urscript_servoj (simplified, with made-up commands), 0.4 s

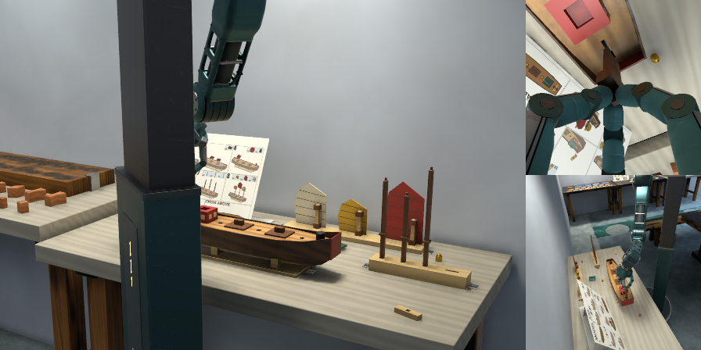R joints -96 24 75 -32 -111 -66, 80 433 940, -8 12 -99, -90 41 12, 5, tips 0 -10 151, 10 6 152, -9 5 153. Torso joints 833. Base. Camera -472 -1278 1377, 40 88 -24, 91 -41 0
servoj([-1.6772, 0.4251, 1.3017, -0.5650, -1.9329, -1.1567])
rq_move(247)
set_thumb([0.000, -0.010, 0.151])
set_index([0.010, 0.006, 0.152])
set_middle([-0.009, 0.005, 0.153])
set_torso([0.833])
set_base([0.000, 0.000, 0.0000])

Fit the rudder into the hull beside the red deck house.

servoj([-1.6750, 0.4342, 1.2669, -0.5634, -1.9283, -1.1398])
rq_move(255)
set_thumb([-0.001, 0.000, 0.146])
set_index([0.000, -0.001, 0.146])
set_middle([0.003, -0.006, 0.145])
set_base([0.000, 0.000, 0.0006])
